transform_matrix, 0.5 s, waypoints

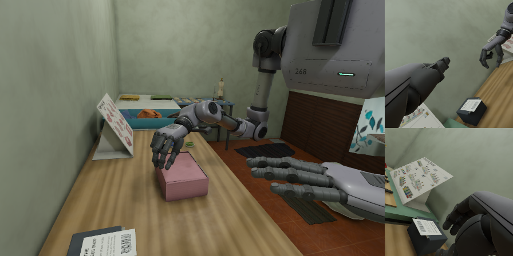R 488 -192 967, 47 24 -85, 75 40 53, 31, tips 15 24 124, 23 70 125, 5 70 125, -11 40 66, -27 38 60. L 445 171 1042, 33 -47 -82, -47 67 -57, 28, tips 55 -104 74, 30 -140 101, 5 -153 102, -20 -145 98, -44 -123 85. Base. Camera 731 287 1256, -55 -78 -31, -83 56 6
right matrix: -0.467 0.751 0.468 0.488 0.884 0.401 0.238 -0.192 -0.009 0.525 -0.851 0.967; gripper: 0.031; thumb: 0.015 0.024 0.124; index: 0.023 0.070 0.125; middle: 0.005 0.070 0.125; ring: -0.011 0.040 0.066; little: -0.027 0.038 0.060
left matrix: -0.822 -0.466 0.328 0.445 -0.570 0.673 -0.472 0.171 -0.001 -0.575 -0.818 1.042; gripper: 0.028; thumb: 0.055 -0.104 0.074; index: 0.030 -0.140 0.101; middle: 0.005 -0.153 0.102; ring: -0.020 -0.145 0.098; little: -0.044 -0.123 0.085
base: 0.000 0.000 0.000

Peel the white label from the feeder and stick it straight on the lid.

right matrix: -0.467 0.750 0.468 0.487 0.884 0.401 0.239 -0.194 -0.008 0.525 -0.851 0.967; index: 0.023 0.069 0.125; middle: 0.005 0.071 0.125; ring: -0.011 0.040 0.067
left matrix: -0.822 -0.466 0.328 0.445 -0.570 0.673 -0.471 0.170 -0.001 -0.574 -0.819 1.041; index: 0.031 -0.143 0.097; ring: -0.020 -0.145 0.097; little: -0.044 -0.124 0.084
base: 0.003 0.010 0.014
